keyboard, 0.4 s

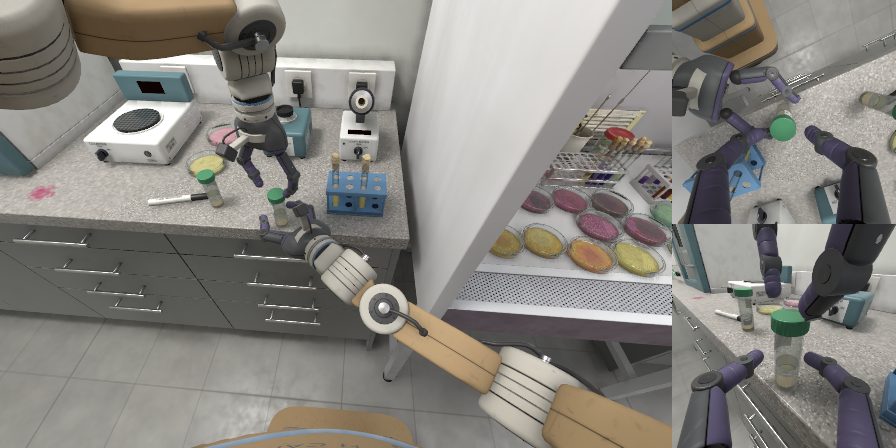R -122 441 408, -61 20 77, 79 0 62, 46, tips 0 -32 146, 0 31 147. L -121 365 408, 0 100 1, -90 -1 44, 47, tips 0 32 146, 0 -31 146. Camera 481, 0 76 65, 100 0 0

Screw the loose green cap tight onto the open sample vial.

R> d5 s1 x10 thumb 0 6 0 index 0 -7 -1 L> d1 f20 w3 x6 thumb 0 -2 -1 index 0 3 0
